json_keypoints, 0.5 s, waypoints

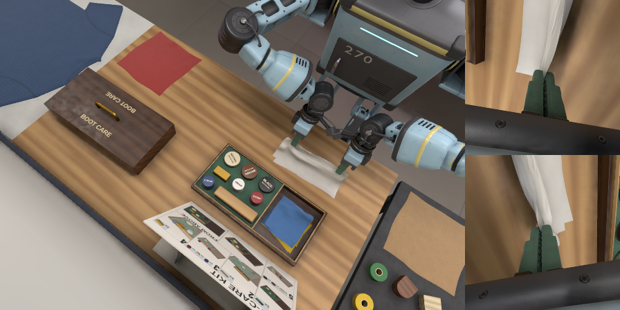R 381 -73 74, 29 1 -96, 96 -2 29, 2. L 383 105 75, 29 0 -96, -96 2 -29, 2. Base. Camera 922 -34 969, -37 -19 -91, -56 82 6
{"right": {"points": [346.6, -73.4, 188.7, 370.3, -72.5, 70.6, 391.3, -72.8, 76.9]}, "left": {"points": [347.8, 104.7, 189.3, 372.4, 105.3, 71.4, 393.3, 104.9, 77.7]}, "base": [0.0, 0.0, 0.000]}

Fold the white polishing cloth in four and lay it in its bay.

{"right": {"points": [298.7, -72.2, 150.6, 341.0, -71.1, 37.9, 359.1, -71.4, 46.5]}, "left": {"points": [300.4, 106.6, 149.4, 344.2, 106.5, 37.2, 362.2, 106.0, 46.0]}, "base": [0.0, -0.1, 0.000]}
